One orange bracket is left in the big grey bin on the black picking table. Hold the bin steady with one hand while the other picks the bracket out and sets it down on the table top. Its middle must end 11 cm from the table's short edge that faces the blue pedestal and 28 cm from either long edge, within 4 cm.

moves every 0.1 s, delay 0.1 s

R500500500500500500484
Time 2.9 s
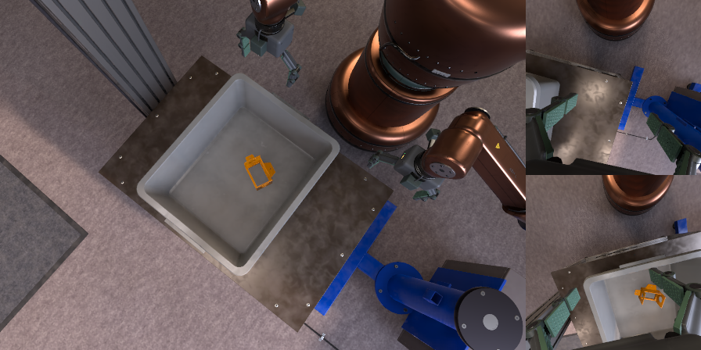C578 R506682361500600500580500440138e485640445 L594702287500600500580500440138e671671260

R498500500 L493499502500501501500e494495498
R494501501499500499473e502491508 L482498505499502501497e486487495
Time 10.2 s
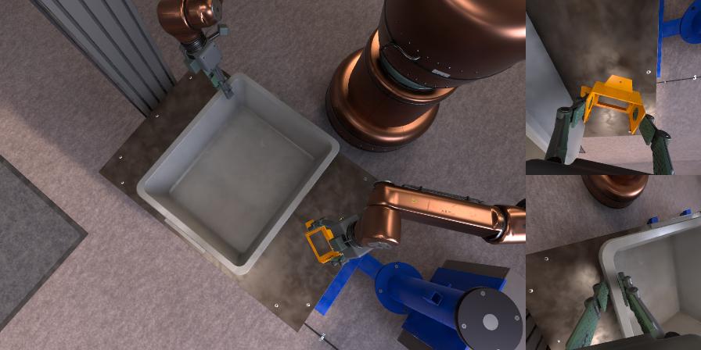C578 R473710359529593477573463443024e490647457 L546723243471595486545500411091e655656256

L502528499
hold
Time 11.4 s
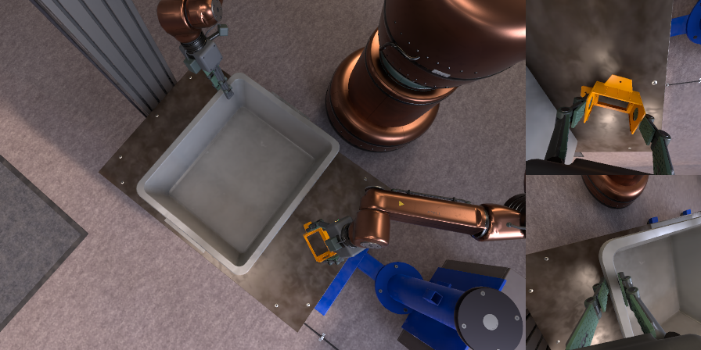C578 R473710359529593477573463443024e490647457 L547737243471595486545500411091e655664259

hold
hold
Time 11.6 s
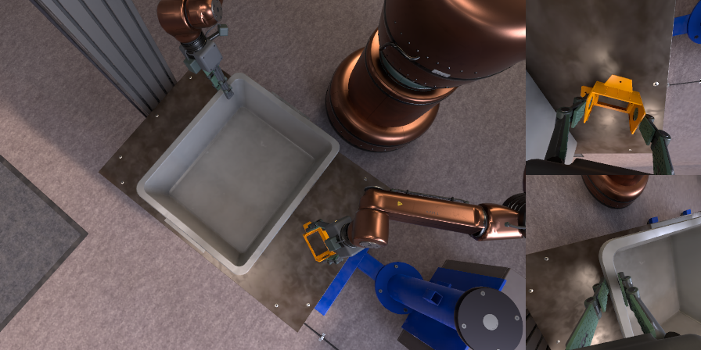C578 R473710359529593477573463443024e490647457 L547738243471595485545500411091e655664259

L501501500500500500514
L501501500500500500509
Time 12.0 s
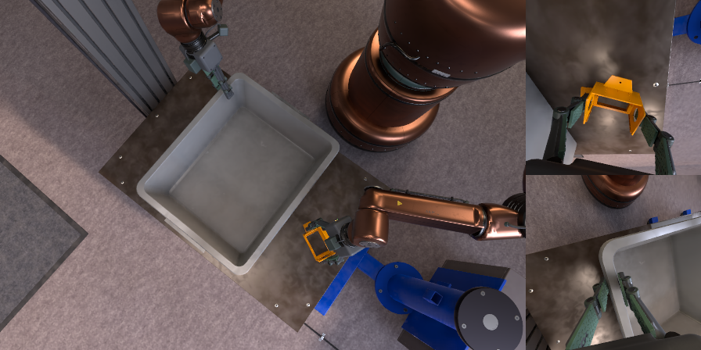C578 R473710359529593477573463443024e490647457 L547738243471595485545500411100e655664259

R500500500500500500528 L502492501500500500520
L505481503
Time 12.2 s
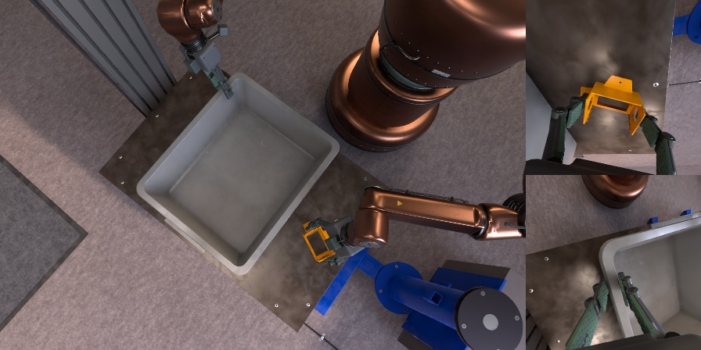C578 R473710359529593477573463443024e490647457 L547738243471595485545500411100e655664259

R498494501 L509464504
R495482504 L513448506
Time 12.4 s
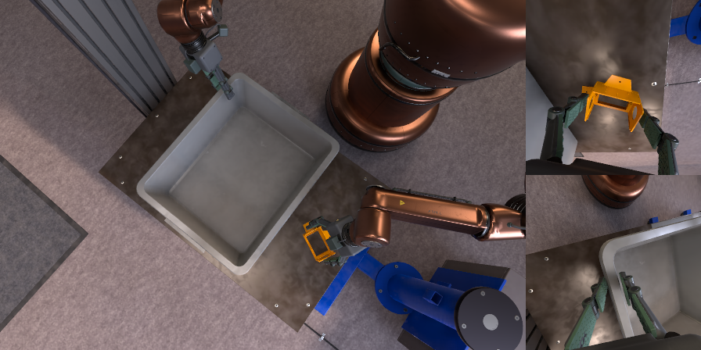C578 R473710359529593477573463443034e490647457 L548735243471595485545500411109e656664258

R490467508 L514437507e516467489
R486453511 L513432507e514463489
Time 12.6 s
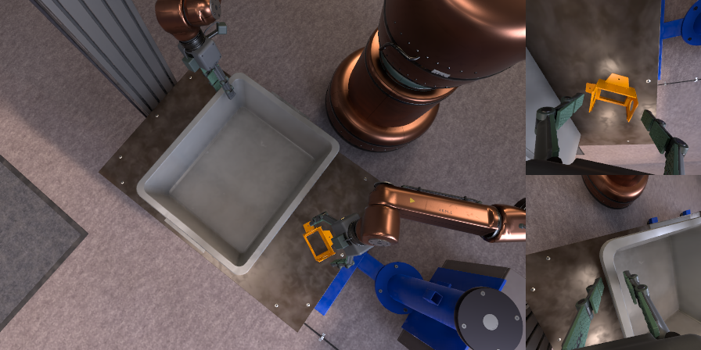C578 R472708360529593477573463443051e490646457 L550726244471594485545500411120e658660257

R484447513 L512436506e511464491
R484448513 L509443505
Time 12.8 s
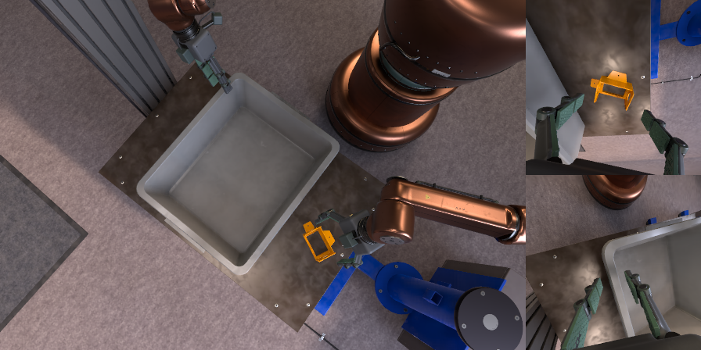C578 R469700362529593477573463443052e490642458 L552715245470594485545500411120e661654255

R488460511 L507458503
R493476506 L504475502
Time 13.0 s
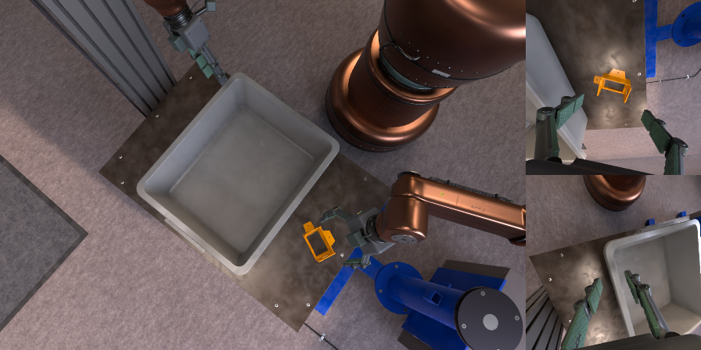C578 R467691364529593477573463443052e490638458 L554706246471594485545500411120e662649254

hold
hold
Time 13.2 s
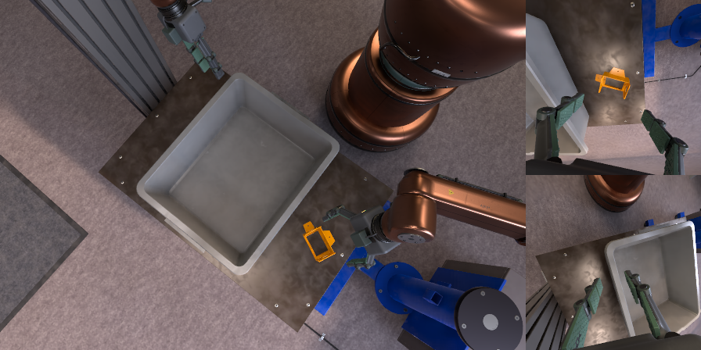C578 R466687365529593477573463443052e490635458 L554702246471594485545500411120e663646253

hold
hold
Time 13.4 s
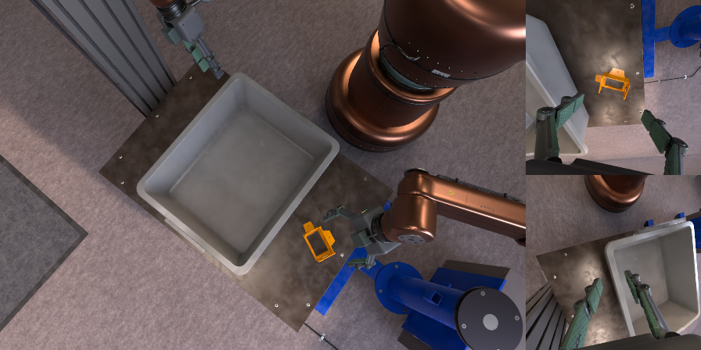C578 R465687365529593477573463443052e490635458 L554702246471595485545500411120e663646253

hold
hold
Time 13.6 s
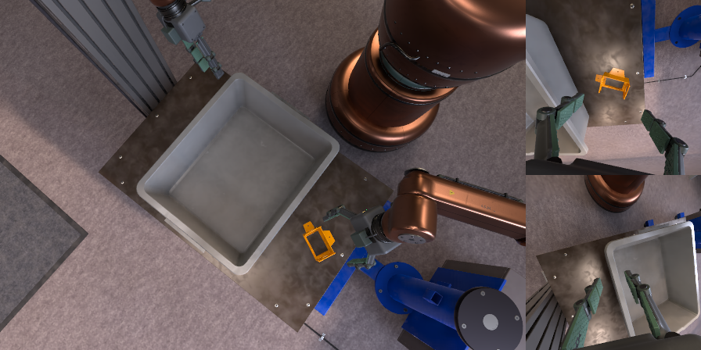C578 R465687365529593477573463443052e490635458 L554702246471595485545500411120e663646253

hold
hold
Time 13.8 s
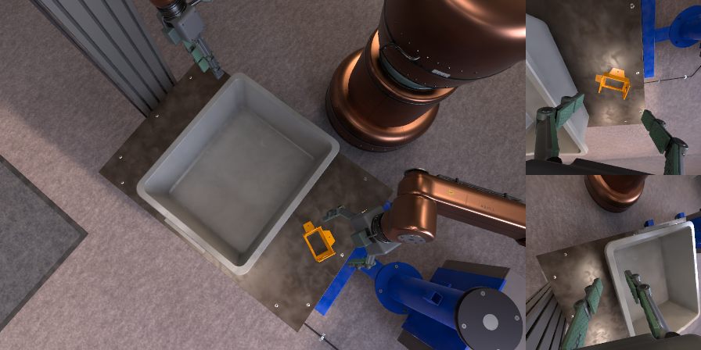C578 R465687365529593477573463443052e490635458 L554702246471595485545500411120e663646253

hold
hold
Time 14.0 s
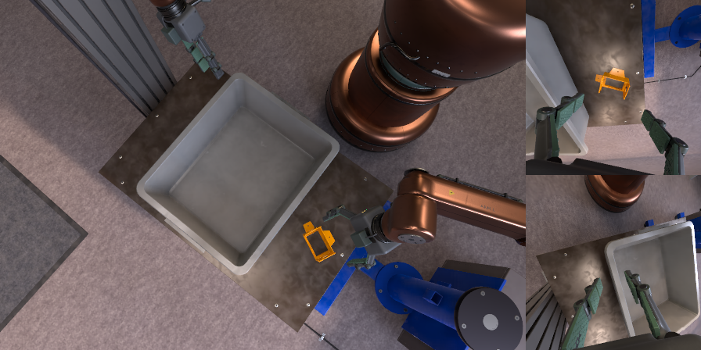C578 R465687365529593477573463443052e490635458 L554702246471595485545500411120e663646253

hold
hold
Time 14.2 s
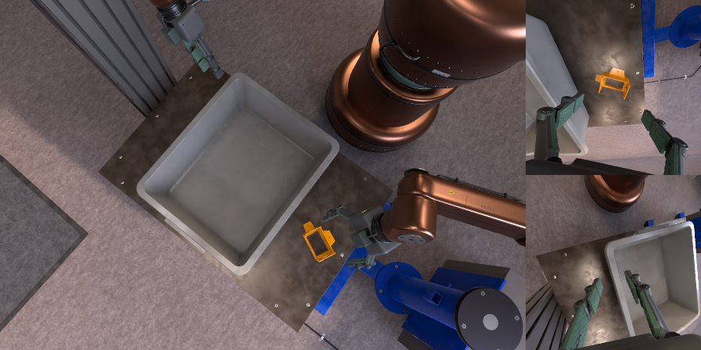C578 R465687365529593477573463443052e490635458 L554702246471595485545500411120e663646253

done
